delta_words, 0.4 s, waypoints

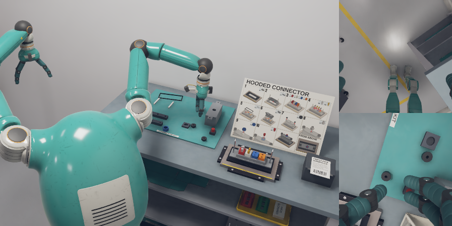R 177 870 1352, 0 100 0, 2 0 100, 21, tips 0 -20 146, 12 19 147, -12 18 147. L -613 758 1430, 0 100 0, 89 0 46, 126, tips 0 75 145, 12 -74 147, -12 -74 147. Base. Camera 1031, 2 55 84, 100 -4 0

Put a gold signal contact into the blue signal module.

R left 127 up 1 away 76 cw 7 close 1t500500500i500499500m500500500 L right 0 tipaway 0
